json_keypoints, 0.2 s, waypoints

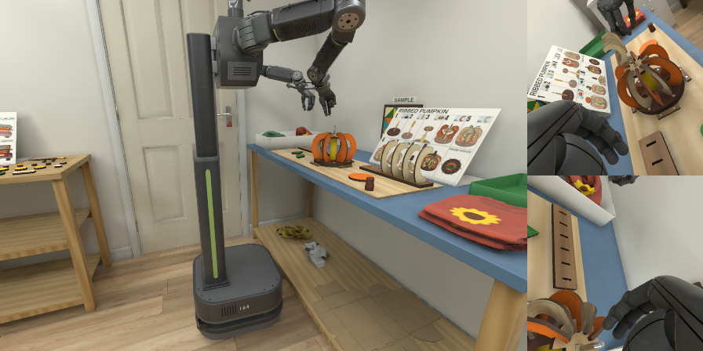R 442 -90 1045, 18 -14 -97, 66 75 1, 20, tips 12 23 104, 20 56 105, 5 56 105, -8 33 55, -18 33 50. L 489 218 1061, 0 0 -100, -34 94 0, 18, tips 13 -24 104, 20 -55 106, 6 -54 105, -8 -34 55, -18 -33 50. Base. Camera -157 -1122 1088, 26 92 -28, 96 -28 -1
{"right": {"points": [420.8, -73.0, 1161.5, 429.0, -104.9, 1044.4, 455.4, -75.0, 1044.9], "thumb": [12.4, 23.2, 104.4], "index": [19.8, 55.6, 104.9], "middle": [5.3, 55.6, 104.8], "ring": [-8.0, 33.5, 54.9], "little": [-17.8, 32.9, 49.8]}, "left": {"points": [489.5, 218.3, 1181.5, 482.6, 235.6, 1061.4, 495.4, 199.9, 1061.5], "thumb": [12.8, -24.1, 104.3], "index": [19.8, -54.9, 105.7], "middle": [5.7, -54.5, 105.3], "ring": [-8.4, -34.0, 55.4], "little": [-17.7, -33.2, 49.8]}, "base": [0.0, 0.0, 0.000]}

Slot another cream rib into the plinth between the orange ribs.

{"right": {"points": [431.7, -144.9, 1163.3, 448.4, -176.3, 1047.0, 468.7, -141.9, 1047.5], "thumb": [12.1, 22.9, 104.4], "middle": [5.3, 55.7, 104.8], "ring": [-8.0, 33.5, 55.6], "little": [-17.5, 33.0, 49.0]}, "left": {"points": [489.5, 217.3, 1181.4, 482.6, 235.0, 1061.4, 495.6, 198.7, 1061.5], "thumb": [12.8, -23.9, 104.2], "middle": [5.6, -54.9, 105.4], "ring": [-8.4, -34.6, 55.2], "little": [-17.5, -33.3, 49.8]}, "base": [0.0, -0.1, 0.000]}
